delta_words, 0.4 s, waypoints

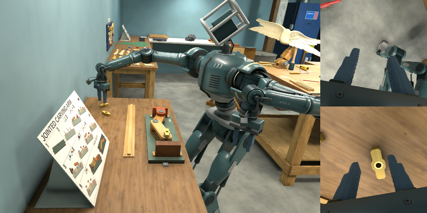R -338 579 1468, 0 100 0, -74 1 67, 44. L 345 474 811, 0 100 0, -74 0 67, 45. Base. Camera 631, 2 38 93, 100 -6 0

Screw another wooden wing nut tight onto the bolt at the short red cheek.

R right 8 down 30 away 15 cw 1 close 11 L right 0 B500500500
